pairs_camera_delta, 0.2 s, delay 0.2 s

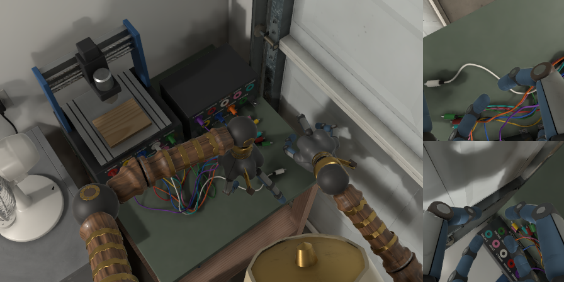R 291 -26 1567, -8 -44 89, -91 40 12, 62, tips 0 -41 179, 40 0 179, 0 41 179, -41 0 179. L 88 117 1574, 3 50 86, -54 74 -41, 26, tips 0 23 163, 146 0 157, 0 -22 163, -146 0 158. Base. Camera 2301, -3 -50 -87

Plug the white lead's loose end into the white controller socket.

R: position x=+0 y=+0 z=+0 grip=+1 thumb thumb_x=+0 thumb_y=+0 thumb_z=+0 index index_x=+0 index_y=+0 index_z=+0 middle middle_x=+0 middle_y=+0 middle_z=+0 ring ring_x=+1 ring_y=+0 ring_z=+0 | L: position x=-7 y=+19 z=+43 rotation rx=+0.2 ry=+0.7 rz=+0.9 grip=+4 thumb thumb_x=+0 thumb_y=+2 thumb_z=+0 index index_x=+0 index_y=+0 index_z=+0 middle middle_x=+0 middle_y=-2 middle_z=+0 | base forward=+0 left=+0 turn_left=+0.0
